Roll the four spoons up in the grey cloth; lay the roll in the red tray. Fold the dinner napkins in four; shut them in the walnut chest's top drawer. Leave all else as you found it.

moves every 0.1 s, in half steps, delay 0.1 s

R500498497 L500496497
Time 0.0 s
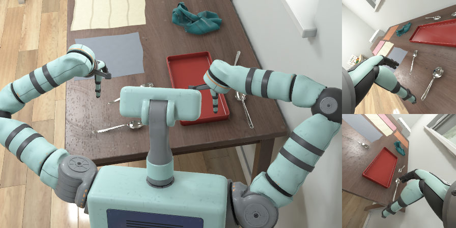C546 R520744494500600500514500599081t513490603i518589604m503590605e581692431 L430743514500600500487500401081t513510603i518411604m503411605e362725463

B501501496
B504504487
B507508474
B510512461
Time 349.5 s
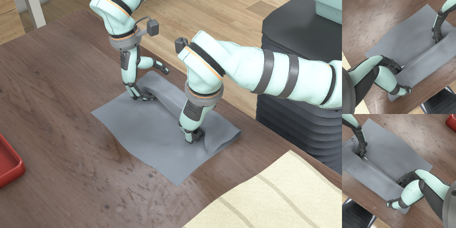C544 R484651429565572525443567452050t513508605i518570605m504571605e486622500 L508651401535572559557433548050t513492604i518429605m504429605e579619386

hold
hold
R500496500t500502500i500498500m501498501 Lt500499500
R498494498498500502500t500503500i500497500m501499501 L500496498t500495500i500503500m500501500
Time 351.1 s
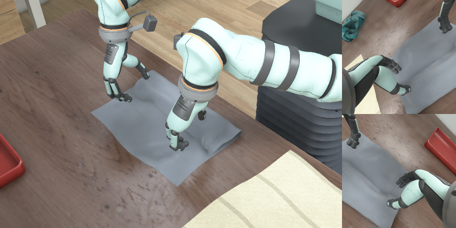C544 R473647423542589518431544443047t513510605i518569605m503569605e487621498 L501648390525589539568456558046t513490604i517431605m504431605e578617386

R481506490487498526500 L490506483478502515500
R481508490487498526500 L490508483476502517500
R481508490487498526500 L490508483476502517500
R483508490487498526500 L490508485476502517500
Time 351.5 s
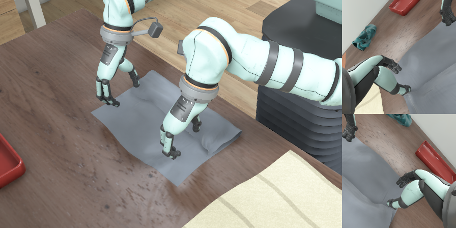C544 R467649421524597511426525438047t513510605i518569605m503569605e487625500 L497649385514597521573475563046t513490604i517431605m504431605e581620385

R485510490489498526500 L490508485478502515500
R485508492491500523500 L492508487479500513500
R489506495492500517500 L495506491485500510500
R494502497493498511500 L497502494491502507500
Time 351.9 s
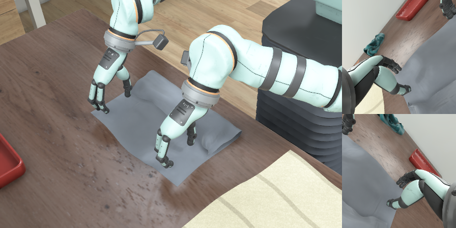C544 R462651418505600503423505436047t513510605i518569605m503569605e487629503 L494652381504600504576495565046t513490604i517431605m504431605e583623385

L500500498
L502498500498500502500
hold
hold
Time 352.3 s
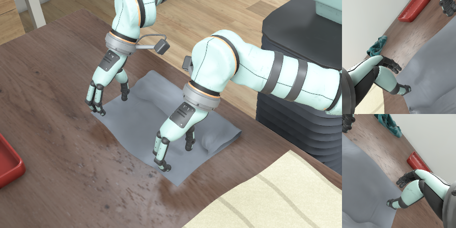C544 R461652417500600500424500435047t513510605i518569605m503569605e487630504 L494653379500600500576500565046t513490604i517431605m504431605e584625384

R500500502 L500498502
R500502502 L500502502
R502506500 L502504502
R502508500 L502506502
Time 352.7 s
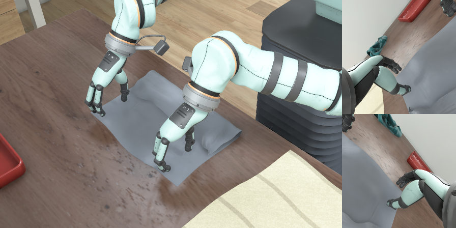C544 R461653417500600500424500435047t513510605i518569605m503569605e487630504 L493653379500600500576500565046t513490604i517431605m504431605e584625384

R502508500 L502508500
R500508500 L502508500
R500506502 L500506502
R502502502 L500504502
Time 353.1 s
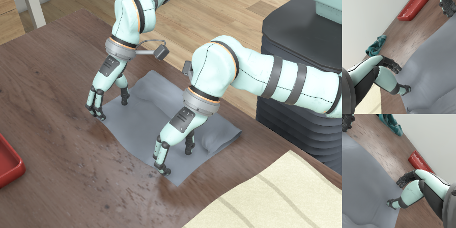C544 R460655417500600500424500435047t513510605i518569605m503569605e487631504 L493656379500600500576500565046t513490604i517431605m504431605e585626385

hold
R502498502
hold
hold
hold
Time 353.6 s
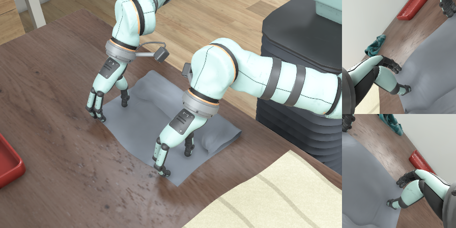C544 R460656417500600500424500435047t513510605i518569605m503569605e487631504 L493657379500600500576500565046t513490604i517431605m504431605e585626385

R502498502 L502498500
R502500502 L502500502
L502500502
R502500502 L502502502
R502502500
hold
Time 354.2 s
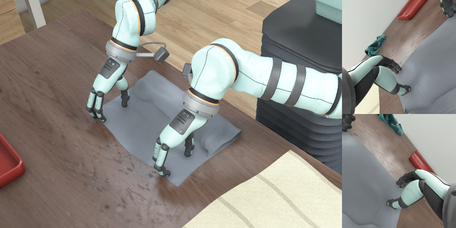C544 R460657417500600500424500435047t513510605i518569605m503569605e487632504 L493657379500600500576501565046t513490604i517431605m504431605e585627385

L502504500
R502502502
hold
Lt500501500
hold
Li501500500
Rt500503500i500497500m500497500 L502504502t500497500i500503500m500503500
Rt500505500i500495500m500495500 Lt500495500i500505500m500505500
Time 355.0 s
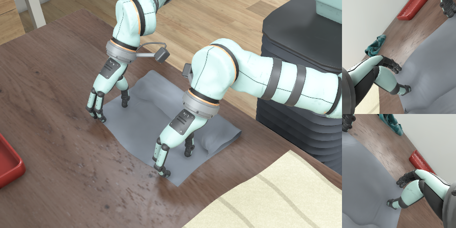C544 R460657417500600500424500435046t513510605i518569605m503569605e487632504 L493657379499600500576501565046t513490604i518431605m504431605e585627385

R502502502 L504504503
R502502504t500505500i500495500m500495500 L504502503t500495500i500505500m500505500
R504502503t500505500i500495500m500495500 L504504503t500496500i500505500m500505500
R504502503i500495500m500495500 L504504503t500496500i500505500
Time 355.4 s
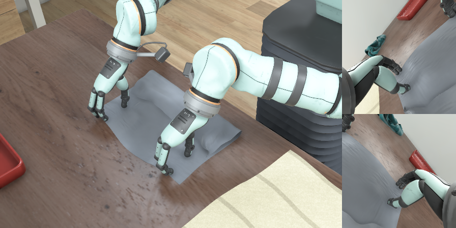C544 R461657417500600500424500435038t513513605i518564605m503563605e487632504 L494657380499600500576501565038t513486604i518435605m504437605e585627385

R504504503t500505500i500495500m500495500 Lt500496500i500505500m500505500
R502504504t500505500i500495500m500495500 L504502503t500496500i500505500m500504500
R502504504t500505500i500495500m500495500 L504502503t500496500i500506500m500504500
R504504503t500506500i500495500m500495500 L504504503t500496500i500506500m500505500
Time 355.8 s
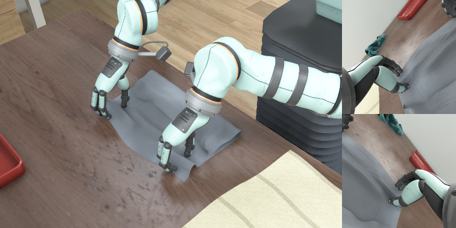C544 R461657417500600500424500435029t512517605i517559605m503557605e487632504 L494657380499600500576501565029t513483604i518440605m504442605e585627385

R505504505t500506500i500495500m500495500 L504504503t500496500i500506500
Rt501507500i500495500m500495500 L504504503t500496500i500506500m500505500
R502504504t501507499i500495500m500495500 L504504503t500495500i500506500m500505500
R502504504t501507499i500494500m500495500 L504504503t500495500i500506500m500505500
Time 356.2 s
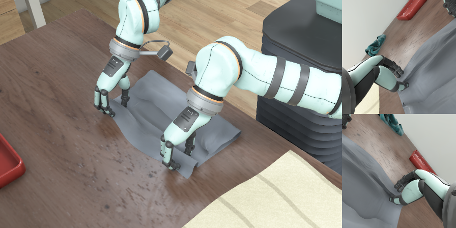C544 R462657418500600500424500435019t512521605i517553605m503551605e487632505 L495657381499600500576501565020t513479605i518446606m504448605e586627384

R502502504t500507499i500494500m500495500 L504504503t500495500i500506500m500505500
R504502503t500505500i500494500m500495500 L504504503t500495500i500506500m500505500
R505504505t500504500i500494500m500495500 L505504505t500495500i500507500m500505500
Rt500504500i500494500m500495500 Lt500494500i500507499m500505500
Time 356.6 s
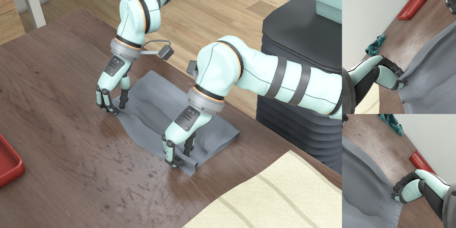C544 R463657418500600500424500435006t513528604i517547606m503546605e487633505 L495657381499600500576501565009t513474605i518453606m504454605e586627384

R502502504t500505500i500493499m500495500 L504506503t500494500i500508498m500505500
R502504504t500505500i500493498m500495500 Lt500493500i500507498m500506500
Rt500505500i500494498m500495500 Lt500496499i500504499m500502499
Rt500506500 L502504502t500492497i499505498m500503498
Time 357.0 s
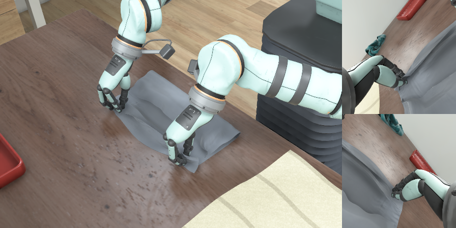C544 R463656419500600500424500435000t513531605i518541605m503541606e487633506 L496656381500600500576501565001t513471606i518458605m504458606e586628384

Rt500507499 Lt500487496i499508497m500504498
R500504502t500509499 L500506500t501486496m500505498
R500504502500502500500t500508498i500498499m500498499
Rt501511496i499495498m501497498
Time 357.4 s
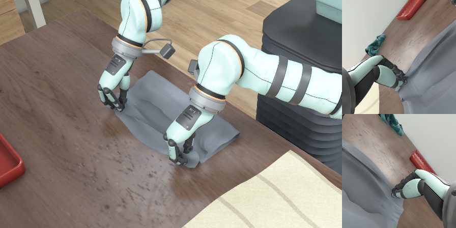C544 R463656419500600500424500435000t512532606i518540605m503539606e487633506 L496657381500600500576500565000t513471605i518459605m503459605e586628384

Rt501516495i499492497m501495497 Li498508497
hold
hold
hold
